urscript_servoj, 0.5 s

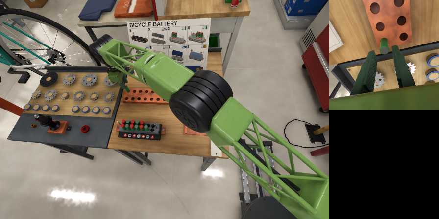R joints -4 66 37 0 77 -36, 1166 82 79, 0 0 -100, -64 77 0, 30. Torso joints 560. Camera 595 225 727, 41 -25 -88, -69 -71 -12
servoj([-0.0729, 1.1545, 0.6385, 0.0041, 1.3487, -0.6231])
rq_move(181)
set_torso([0.560])

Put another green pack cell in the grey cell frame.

servoj([-0.0737, 1.1599, 0.6674, 0.0043, 1.3145, -0.6225])
